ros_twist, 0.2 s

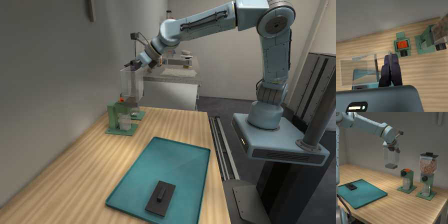R 690 173 1149, 72 0 -69, -1 -100 -1, 2. Camera 483 841 1291, 9 -90 -43, -99 -11 4

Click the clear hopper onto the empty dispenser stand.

twist: {linear: {x: 0.138, y: -0.219, z: 0.028}, angular: {x: 0.01, y: -0.03, z: 0.03}}
gripper: {position: 0.000}
